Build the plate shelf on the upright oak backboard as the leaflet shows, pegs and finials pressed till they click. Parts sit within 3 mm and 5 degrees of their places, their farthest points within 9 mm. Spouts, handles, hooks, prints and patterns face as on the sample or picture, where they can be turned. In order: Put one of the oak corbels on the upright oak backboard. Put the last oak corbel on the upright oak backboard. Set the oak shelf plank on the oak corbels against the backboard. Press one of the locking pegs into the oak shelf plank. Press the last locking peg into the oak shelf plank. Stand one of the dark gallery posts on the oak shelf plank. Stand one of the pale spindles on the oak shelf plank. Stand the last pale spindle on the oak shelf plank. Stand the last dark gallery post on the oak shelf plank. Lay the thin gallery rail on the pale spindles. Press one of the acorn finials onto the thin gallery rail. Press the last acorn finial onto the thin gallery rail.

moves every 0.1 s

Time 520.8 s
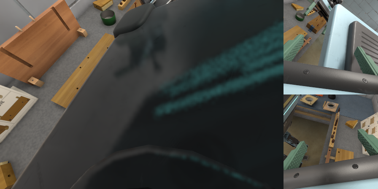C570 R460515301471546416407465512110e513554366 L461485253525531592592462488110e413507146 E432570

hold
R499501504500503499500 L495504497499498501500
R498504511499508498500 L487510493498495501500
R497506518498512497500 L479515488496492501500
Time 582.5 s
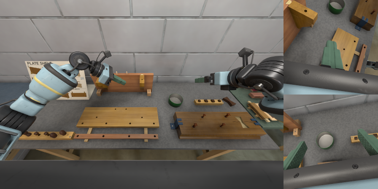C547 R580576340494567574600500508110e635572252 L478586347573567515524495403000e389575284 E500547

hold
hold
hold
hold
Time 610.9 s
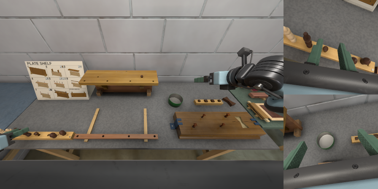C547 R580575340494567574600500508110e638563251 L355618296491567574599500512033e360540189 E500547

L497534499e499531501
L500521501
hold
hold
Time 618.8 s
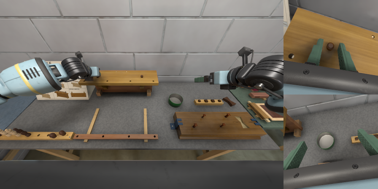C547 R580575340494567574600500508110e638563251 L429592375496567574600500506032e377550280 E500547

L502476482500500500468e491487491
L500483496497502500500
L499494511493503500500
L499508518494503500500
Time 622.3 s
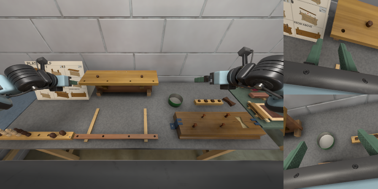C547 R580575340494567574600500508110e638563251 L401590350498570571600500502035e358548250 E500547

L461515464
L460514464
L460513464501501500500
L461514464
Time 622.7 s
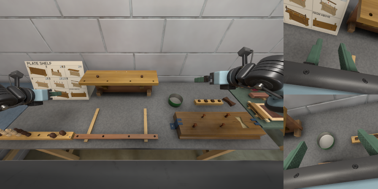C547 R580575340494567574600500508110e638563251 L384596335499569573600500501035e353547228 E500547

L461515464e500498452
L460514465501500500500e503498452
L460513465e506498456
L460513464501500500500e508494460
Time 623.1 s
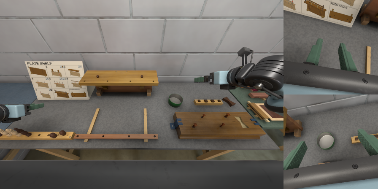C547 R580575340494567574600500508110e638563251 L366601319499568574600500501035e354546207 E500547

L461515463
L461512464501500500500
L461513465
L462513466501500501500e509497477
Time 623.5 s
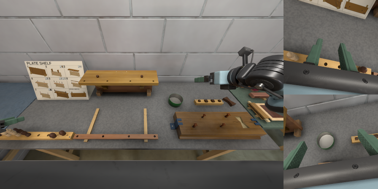C547 R580575340494567574600500508110e638563251 L352606306499567574600500501035e358540193 E500547

L467519471e507511480
L475527477501501500500
L486533487
L495534496
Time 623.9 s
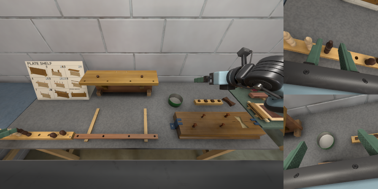C547 R580576340494567574600500508110e638563251 L340617297499566575600500501035e360547188 E500547

L500522500
hold
L500501499
hold
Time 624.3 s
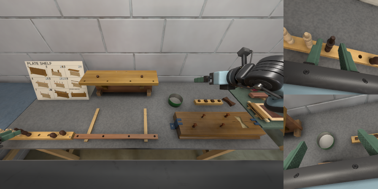C547 R580576340494567574600500508110e638563251 L340622296499566575600500501035e359550189 E500547

L500501501
L500508504
L500515507
L501518509
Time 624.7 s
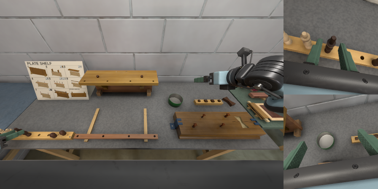C547 R580576340494567574600500508110e638563251 L340625298499566575600500501035e358551192 E500547

L500518509
L500514508
L500509505
L500504502
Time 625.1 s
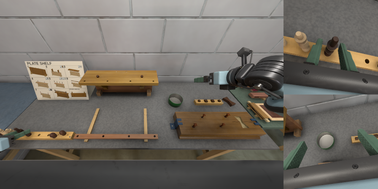C547 R580576340494567574600500508110e638563251 L341631301499566575600500501035e357553197 E500547

hold
L500501500
L500501500499500500472
hold
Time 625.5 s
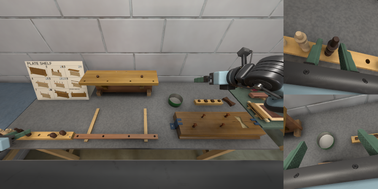C547 R580576340494567574600500508110e638563251 L340632301499566575600500501035e357553197 E500547

hold
hold
hold
hold
L500486500
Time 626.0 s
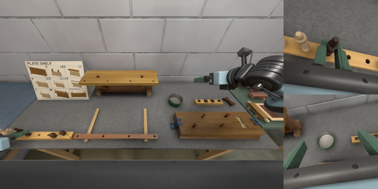C547 R580576340494567574600500508110e638563251 L340632301499566575600500501017e357553198 E500547

L501471500e503486489
L503460500
L507457502
L521464508501502500500
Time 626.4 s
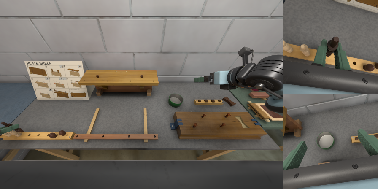C547 R580575340494567574600500508110e638563251 L342616301499566575600500501017e358544193 E500547

L537477514500504500500e499485503
L547484518500504500500e497494509
L550487519500504499500e497504509
L552489519501505499500
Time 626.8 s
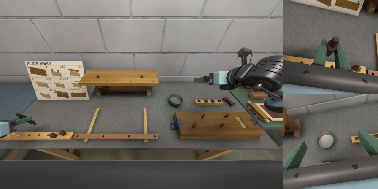C547 R580576340494567574600500508110e638563251 L363608309504567575600500494017e357541195 E500547

L552488519501505500500
L551487519500504500500
L551489519500504499500
L551488519500505499500
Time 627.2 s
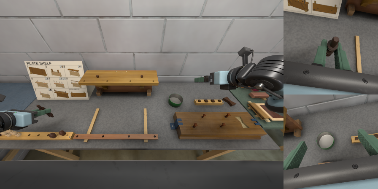C547 R580575340494567574600500508110e638563251 L385602316510566575599500487017e355546203 E500547

L552488519500505500500
L551488519500505500500
L551488519500504500500
L552488519500504500500
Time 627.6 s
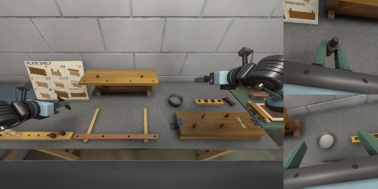C547 R580575340494567574600500508110e638563251 L407597324514566574598500481017e353547220 E500547

L551488518500505500500
L551488518500505500500
L551488519500505500500e511495555
L552487519501505500500
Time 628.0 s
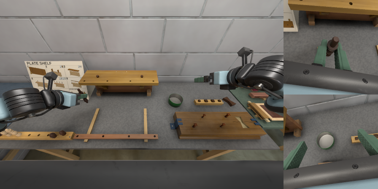C547 R580575340494567574600500508110e638564251 L429592333520566573596500474017e356548244 E500547

L551487519501504500500
L551490518500504499500
L551487518500505500500e528492551
L551487518500505500500e531490548
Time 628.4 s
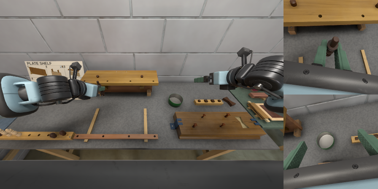C547 R580576340494567574600500508110e638563251 L452587340525566571594500467017e366545266 E500547

L551487518500505500500e534491545
L551487518500504499500e536492541
L551488518500504500500e539493538
L551488518501505500500e540493534
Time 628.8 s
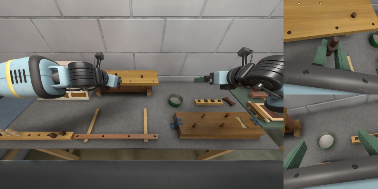C547 R580575340494567574600500508110e638564251 L474582348529566570592500461017e381541284 E500547

L552490518500505500500e541493531
L551492518500505500500e543495528
L552491519501505499500e544495524
L552496518501505499500
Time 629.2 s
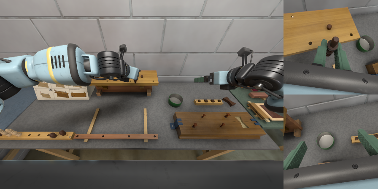C547 R580575340494567574600500508110e638563251 L496578356535565567589500455017e400539296 E500547

L551499518500504500500
L548503520500504500500
L544506521e543503512
L534509519501502499500
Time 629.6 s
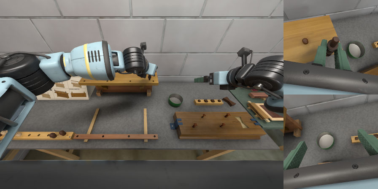C547 R580576340494567574600500508110e638563251 L514579363537566566587500451017e420540303 E500547

L524509516501501500500
L511507510
L503503504
hold
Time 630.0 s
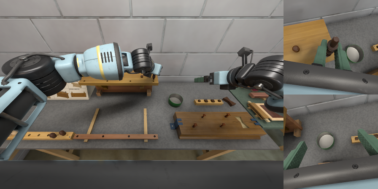C547 R580575340494567574600500508110e638563251 L521582367538565566587500450017e427541304 E500547

hold
hold
L500506500
L500511499499500500500
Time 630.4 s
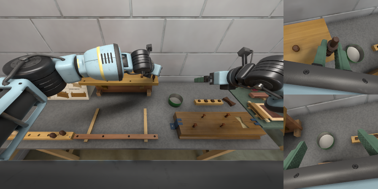C547 R580575340494567574600500508110e638563251 L521584367538565566587500450017e427542305 E500547

L500513499
L500512500
L500513501499500501500
L500515501
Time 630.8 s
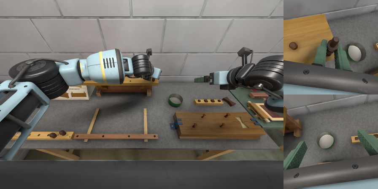C547 R580575340494567574600500508110e638563251 L521588367538566565587500450017e428545305 E500547

L500517501498500501500
L500517501498500501500
L500516501497500502500
hold
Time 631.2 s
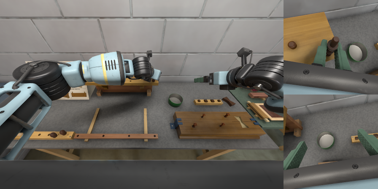C547 R580576341494567574600500508110e638564252 L521590368538566565586500450017e428546306 E500547

hold
hold
L499510501498499501500
L499504500499499500517
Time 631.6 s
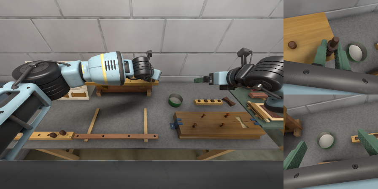C547 R580576340494567574600500508110e638563252 L521589367538565566587500450017e428546305 E500547

L499503500
hold
L500497500500500500500
L500497498
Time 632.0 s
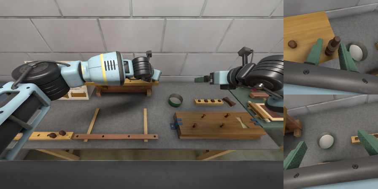C547 R580575340494567574600500508110e638563251 L521590367537566565587500450034e428546305 E500547

L497490493e494490499
L492482487500500500466
L486475483
L481475483499500501500
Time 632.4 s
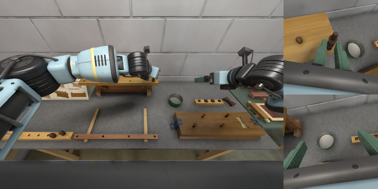C547 R580575340494567574600500508110e638563251 L516581361537566565587500450010e423541304 E500547

L472485495496499502500
L465499511494499502500
L469511528495499502500e487502497
L479519538497500502500e501507501
